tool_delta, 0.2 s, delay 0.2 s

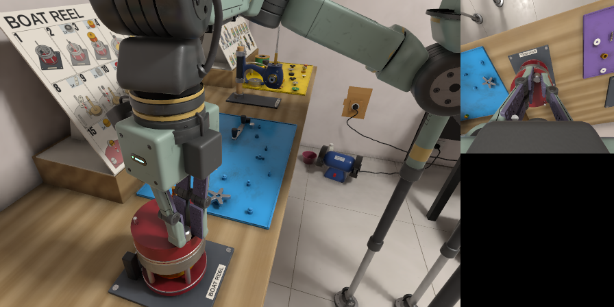R -53 252 224, 0 100 0, -55 0 -83, 12. Camera 387, 1 55 84, 100 -1 0

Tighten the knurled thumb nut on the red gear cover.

R499499499500500601488
